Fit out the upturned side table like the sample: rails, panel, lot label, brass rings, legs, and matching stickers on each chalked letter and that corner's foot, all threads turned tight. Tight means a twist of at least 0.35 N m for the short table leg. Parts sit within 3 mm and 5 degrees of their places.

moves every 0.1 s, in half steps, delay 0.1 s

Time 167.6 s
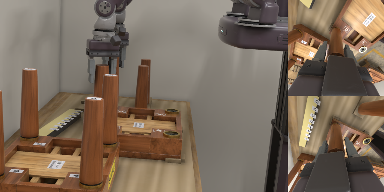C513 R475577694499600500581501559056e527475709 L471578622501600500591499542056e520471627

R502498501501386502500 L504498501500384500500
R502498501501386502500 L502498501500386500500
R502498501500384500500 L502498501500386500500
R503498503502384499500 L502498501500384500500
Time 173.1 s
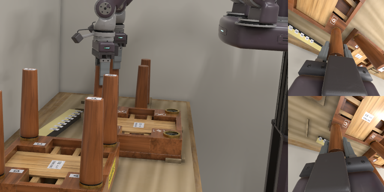C513 R475578694499600500550501413045e527476709 L471579622501600500533500405045e520472627

hold
hold
R502500501500452500511 L501498502500454500511
R502498501501406502500 L501498502500406500500
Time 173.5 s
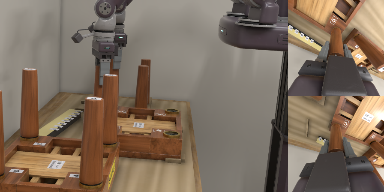C513 R475578694499600500552501415045e527476709 L471579622501600500535500406045e520471627

R502498501501386502500 L501498502500386500500
R500498500500384500500 L501498502500384500500
R500498500500384500500 L502498501500384500500
R501498502500384500500 L502498501500384500500
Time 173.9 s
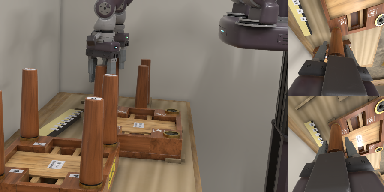C513 R475578694499600500598501479056e527476709 L471579622501600500592500461056e520471627

R505498503500384500500 L502498501500384500500
R504496501500384500500 L502496501500384500500
R502496501500386500500 L504496501499384498500
R501498502500386500500 L502498501499384498500
